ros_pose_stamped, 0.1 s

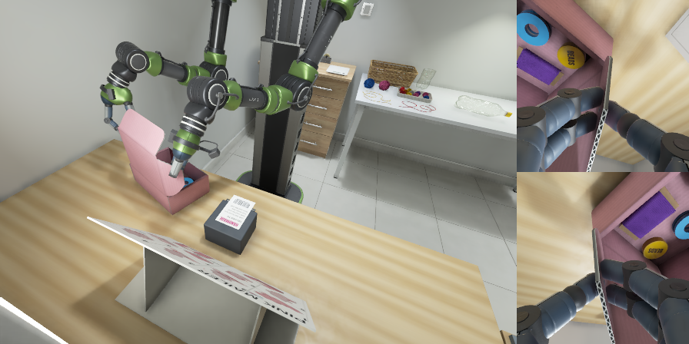R 578 -321 189, 31 28 -91, -56 82 6, 0, tips 0 -7 144, 12 5 145, -12 7 146. L 664 -41 190, 9 -40 -91, 93 37 -7, 0, tips 0 6 144, 12 -7 146, -12 -9 146. Base. Camera 1031 346 619, -72 -28 -64, -41 91 7
right_pose: {position: {x: 0.5779, y: -0.3212, z: 0.1887}, orientation: {x: -0.282, y: 0.936, z: 0.091, w: 0.191}}
right_gripper: {position: 0.0000}
right_thumb: {thumb_x: 0.0000, thumb_y: -0.0075, thumb_z: 0.1440}
right_index: {index_x: 0.0115, index_y: 0.0050, index_z: 0.1454}
right_middle: {middle_x: -0.0115, middle_y: 0.0073, middle_z: 0.1462}
left_pose: {position: {x: 0.6637, y: -0.0409, z: 0.1895}, orientation: {x: 0.543, y: 0.813, z: -0.145, w: 0.155}}
left_gripper: {position: 0.0000}
left_thumb: {thumb_x: 0.0000, thumb_y: 0.0056, thumb_z: 0.1443}
left_index: {index_x: 0.0115, index_y: -0.0066, index_z: 0.1459}
left_middle: {middle_x: -0.0115, middle_y: -0.0095, middle_z: 0.1462}
base: {forward: 0.0000, left: 0.0000, turn_left: 0.000}

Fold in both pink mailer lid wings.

right_pose: {position: {x: 0.5739, y: -0.3116, z: 0.1889}, orientation: {x: -0.193, y: 0.958, z: 0.088, w: 0.195}}
right_thumb: {thumb_x: 0.0000, thumb_y: 0.0178, thumb_z: 0.1285}
right_index: {index_x: 0.0115, index_y: -0.0146, index_z: 0.1338}
right_middle: {middle_x: -0.0115, middle_y: -0.0159, middle_z: 0.1336}
left_pose: {position: {x: 0.6548, y: -0.0465, z: 0.1897}, orientation: {x: 0.463, y: 0.859, z: -0.145, w: 0.161}}
left_thumb: {thumb_x: 0.0000, thumb_y: -0.0207, thumb_z: 0.1269}
left_index: {index_x: 0.0115, index_y: 0.0139, index_z: 0.1347}
left_middle: {middle_x: -0.0115, middle_y: 0.0134, middle_z: 0.1345}
base: {forward: -0.0001, left: -0.0001, turn_left: 0.000}
